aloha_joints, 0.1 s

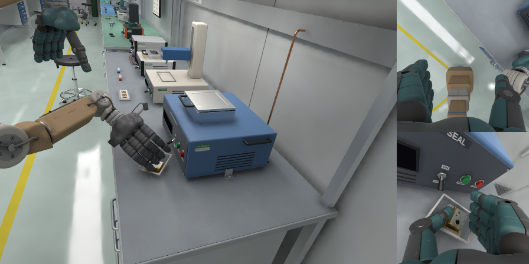R joints 34 10 59 -45 -88 137, 619 -480 858, 12 -82 -56, -70 -46 54, 39, tips 0 -37 181, 43 28 184, 14 28 184, -14 28 184, -43 28 184. L joints 84 -8 38 14 -113 121, 644 -63 1103, 0 0 -100, 0 -100 0, 156, tips 0 97 180, 43 -93 183, 14 -93 183, -14 -93 183, -43 -93 183. Torso joints 562. Camera 39 -860 1388, 80 31 -52, 43 -90 11
[1.458, -0.138, 0.664, 0.238, -1.980, 2.120, 1.00, 0.000, 0.097, 0.180, 0.043, -0.093, 0.183, 0.014, -0.093, 0.183, -0.014, -0.093, 0.183, -0.043, -0.093, 0.183, 0.593, 0.174, 1.037, -0.787, -1.534, 2.385, 0.25, 0.000, -0.037, 0.181, 0.043, 0.028, 0.184, 0.014, 0.028, 0.184, -0.014, 0.028, 0.184, -0.043, 0.028, 0.184, 0.562]

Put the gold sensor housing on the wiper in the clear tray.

[1.459, -0.138, 0.661, 0.239, -1.979, 2.120, 1.00, 0.000, 0.097, 0.180, 0.043, -0.093, 0.183, 0.014, -0.093, 0.183, -0.014, -0.093, 0.183, -0.043, -0.093, 0.183, 0.596, 0.172, 1.034, -0.788, -1.534, 2.385, 0.30, 0.000, -0.046, 0.182, 0.043, 0.028, 0.184, 0.014, 0.028, 0.184, -0.014, 0.028, 0.184, -0.043, 0.028, 0.184, 0.562]
